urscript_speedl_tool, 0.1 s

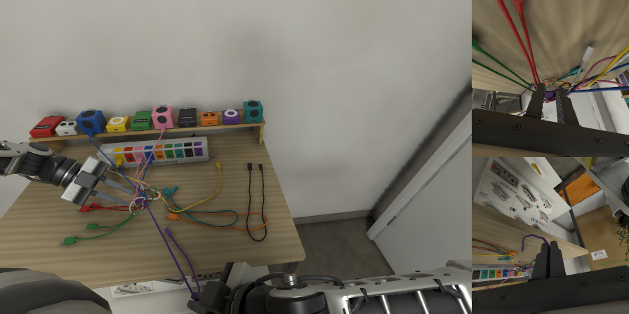R -67 428 97, -64 73 25, -36 0 -93, 2. L -290 443 334, 77 64 -1, 32 -37 87, 20. Base. Head 25 42. Camera 503, 0 67 74, 100 0 0

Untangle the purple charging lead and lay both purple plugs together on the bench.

speedl(in_tool([0.000, 0.000, 0.000, 0.00, 0.00, 0.00]), a=5) # right
rq_move(255) # right
speedl(in_tool([0.004, -0.001, 0.036, -0.01, -0.03, 0.01]), a=5) # left
rq_move(209) # left
set_base([0.000, 0.000, 0.00])
set_head([0.00, 0.00])
